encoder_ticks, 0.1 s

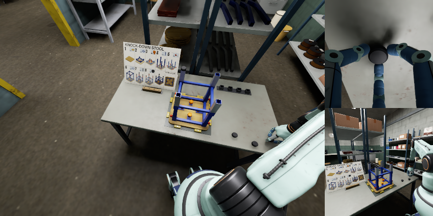R joints 71 58 85 14 36 -117, 146 -543 26, 0 1 -100, 82 57 0, 33, tips 0 -26 147, 20 12 147, -21 12 147. Torso joints 267. Base. Camera 42 195 783, 54 -12 -84, -21 -98 0
2854,2711,3011,2205,2453,717,33,0,-26,147,20,12,147,-21,12,147,267,0,0,2048

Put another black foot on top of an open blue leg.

2854,2711,3011,2205,2453,717,26,0,-22,146,17,10,146,-17,10,146,267,0,0,2048
